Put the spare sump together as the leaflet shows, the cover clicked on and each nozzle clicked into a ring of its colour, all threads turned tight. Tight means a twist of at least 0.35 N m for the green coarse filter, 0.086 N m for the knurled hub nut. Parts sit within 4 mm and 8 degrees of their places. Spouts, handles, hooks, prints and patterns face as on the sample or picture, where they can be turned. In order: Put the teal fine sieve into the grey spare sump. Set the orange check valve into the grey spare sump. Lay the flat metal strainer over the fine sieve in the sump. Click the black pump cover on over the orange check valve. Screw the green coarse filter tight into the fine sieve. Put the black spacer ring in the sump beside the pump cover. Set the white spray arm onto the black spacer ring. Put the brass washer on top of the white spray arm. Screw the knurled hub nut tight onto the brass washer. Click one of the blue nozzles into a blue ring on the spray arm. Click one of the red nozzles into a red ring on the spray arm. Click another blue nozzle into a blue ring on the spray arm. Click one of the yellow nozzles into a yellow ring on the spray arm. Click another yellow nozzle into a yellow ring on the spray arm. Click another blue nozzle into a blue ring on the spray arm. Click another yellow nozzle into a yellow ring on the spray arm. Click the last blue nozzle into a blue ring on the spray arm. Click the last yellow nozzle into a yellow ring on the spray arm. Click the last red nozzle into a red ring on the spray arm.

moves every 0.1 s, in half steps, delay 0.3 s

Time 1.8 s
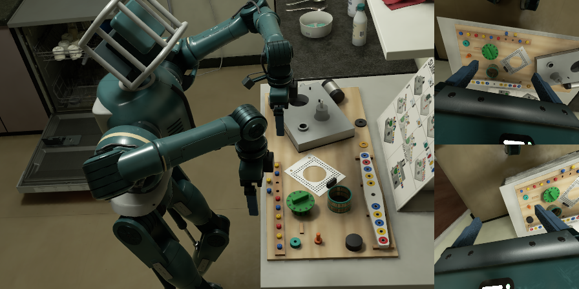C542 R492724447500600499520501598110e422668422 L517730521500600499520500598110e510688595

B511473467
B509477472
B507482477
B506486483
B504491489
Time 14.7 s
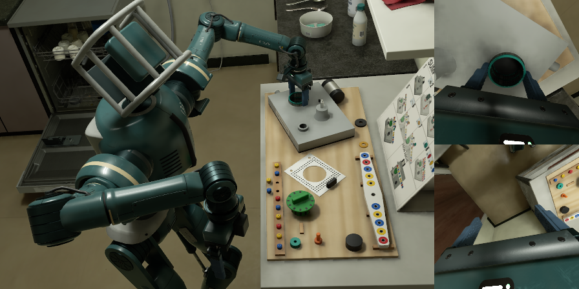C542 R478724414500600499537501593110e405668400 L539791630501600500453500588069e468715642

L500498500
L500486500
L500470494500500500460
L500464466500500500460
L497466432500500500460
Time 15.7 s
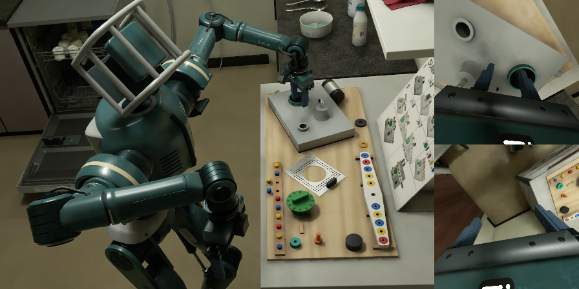C542 R478724414500600499537501593110e405668401 L538783609501600500453500588042e471715641

L497502374
L497500374
L497502374e585518445
L495502372e587514433
L497500374e585510424
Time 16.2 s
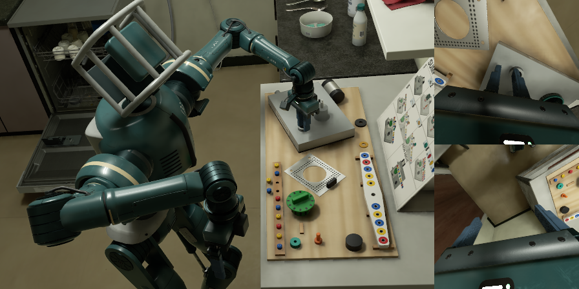C542 R478724414500600499537501593110e405668401 L537784574501600500453500588024e490721633

L497502374
L498500372
L497502371
L495502372
L495500372
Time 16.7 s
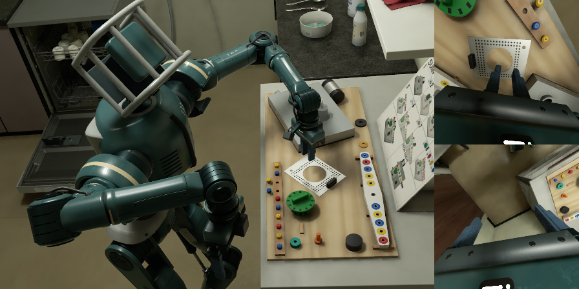C542 R478724414500600499537501593110e405668401 L536784539500600500453500588024e513724611

L497500374
L497500374
L495502372
L497504374
L498508381
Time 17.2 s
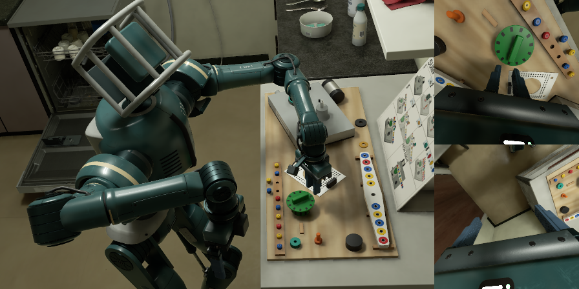C542 R478724414500600499537501593110e405668401 L535784505500600500452500588024e526728579

L497520410
L498532446
L502524477
hold
L501502502
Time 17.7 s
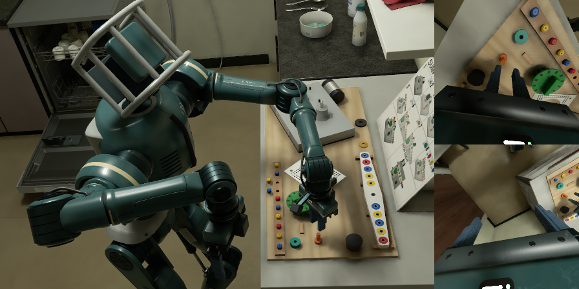C542 R478724414500600499537501593110e405668401 L534788478500600500452500588024e525730552

hold
hold
hold
hold
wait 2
L500514500
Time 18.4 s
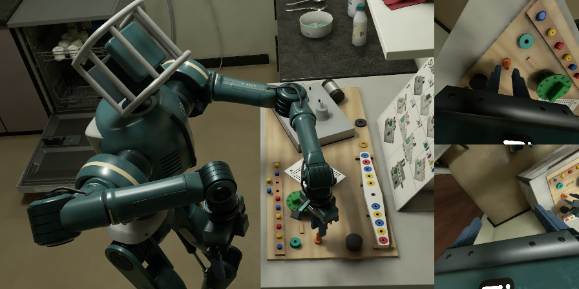C542 R478724414500600499537501593110e405668401 L534790477500600499453501588024e525731552

L498526501
L498526501
L500518500
L499510498
L499504498500500500483
L500502500
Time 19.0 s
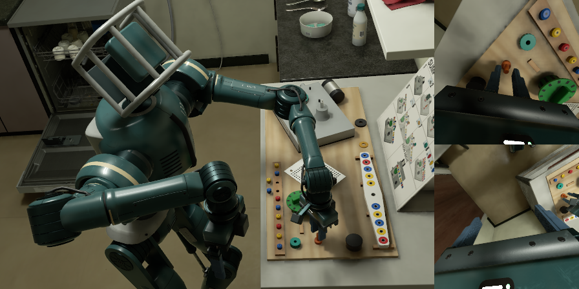C542 R478724414500600499537501593110e405668401 L534795477500600500452501588024e524733551

hold
hold
L500500500
L500494500
L500482503
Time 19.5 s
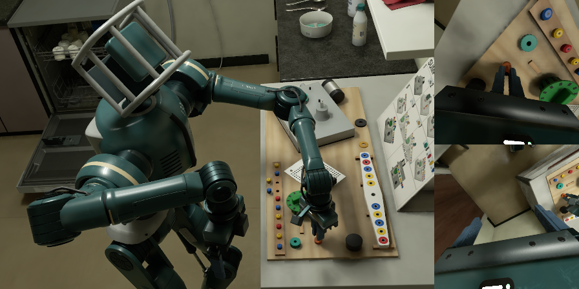C542 R478724414500600499537501593110e405668401 L534795477500600499453501588010e524734551

L502450517
L503424537
L503428568
L503448595
L504468612
L504484618
